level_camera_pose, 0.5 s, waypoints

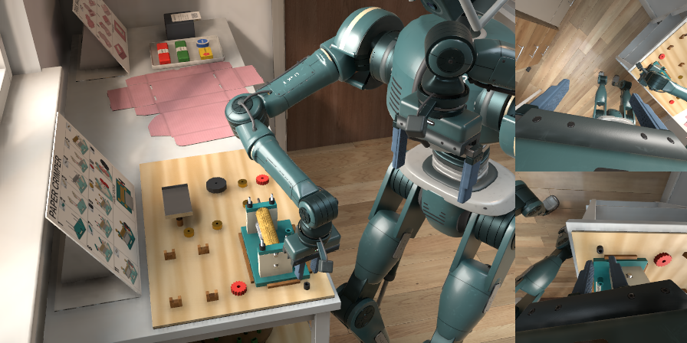R 67 1001 1018, -9 98 20, -90 0 -44, 28. L 239 587 789, 0 100 0, -66 0 75, 110. Base. Camera 1065, -2 58 81, 100 4 0
R517750505491598520410500456028 L560647447500600500434500575110 B500500500

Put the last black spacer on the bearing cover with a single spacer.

R517760505491598520410500456028
